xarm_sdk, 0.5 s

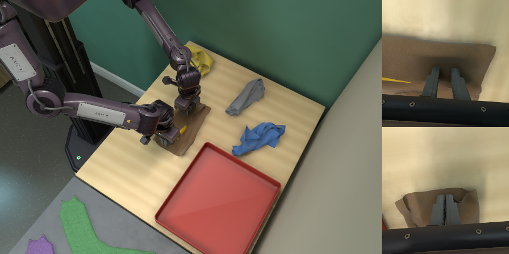R 441 -72 819, 3 0 -100, -100 4 -3, 3. L 439 83 831, 0 0 -100, 0 100 0, 20. Base. Camera 799 -510 1957, -24 42 -88, 85 53 2
right.set_servo_cartesian([440.6, -72.2, 819.1, -178.1, -0.1, -92.3])
right.set_gripper_position(21)
left.set_servo_cartesian([439.0, 83.1, 830.5, -179.9, 0.2, 179.8])
left.set_gripper_position(156)
base.move(0.0, 0.0, 0.0)

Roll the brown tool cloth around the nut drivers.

right.set_servo_cartesian([439.4, -72.3, 821.5, -178.1, -0.1, -92.3])
right.set_gripper_position(0)
left.set_servo_cartesian([438.7, 83.8, 828.8, -180.0, 0.0, 179.8])
base.move(-0.1, -0.1, 0.0)
